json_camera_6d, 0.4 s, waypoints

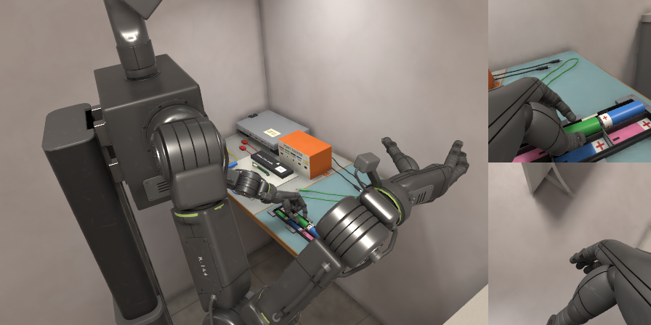R 270 -26 558, 24 -64 73, 97 10 -23, 81, tips 13 -10 103, 18 89 104, 3 90 105, -11 90 102, -24 88 86. L 179 174 1162, 48 87 9, -82 48 -32, 8, tips 13 -25 104, 13 -54 105, 5 -37 62, -9 -34 55, -18 -33 50. Base. Camera 805, -12 -84 -52
{"right": {"position": [0.270, -0.026, 0.558], "rotation": [-0.071, -0.758, -0.648, 0.968, 0.104, -0.228], "gripper": 0.081, "thumb": [0.013, -0.010, 0.103], "index": [0.018, 0.089, 0.104], "middle": [0.003, 0.090, 0.105], "ring": [-0.011, 0.090, 0.102], "little": [-0.024, 0.088, 0.086]}, "left": {"position": [0.179, 0.174, 1.162], "rotation": [0.325, -0.085, -0.942, -0.815, 0.480, -0.324], "gripper": 0.008, "thumb": [0.013, -0.025, 0.104], "index": [0.013, -0.054, 0.105], "middle": [0.005, -0.037, 0.062], "ring": [-0.009, -0.034, 0.055], "little": [-0.018, -0.033, 0.050]}, "base": [0.000, 0.000, 0.000]}

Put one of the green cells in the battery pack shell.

{"right": {"position": [0.270, -0.026, 0.558], "rotation": [-0.072, -0.758, -0.648, 0.968, 0.103, -0.228], "gripper": 0.081, "thumb": [0.013, -0.010, 0.103], "index": [0.018, 0.089, 0.104], "middle": [0.003, 0.090, 0.105], "ring": [-0.011, 0.090, 0.102], "little": [-0.024, 0.088, 0.086]}, "left": {"position": [0.174, 0.160, 1.154], "rotation": [0.394, -0.117, -0.912, -0.780, 0.481, -0.399], "gripper": 0.000, "thumb": [0.013, -0.031, 0.104], "index": [0.014, -0.046, 0.105], "middle": [0.005, -0.036, 0.061], "ring": [-0.009, -0.034, 0.055], "little": [-0.018, -0.033, 0.050]}, "base": [0.000, 0.000, 0.000]}
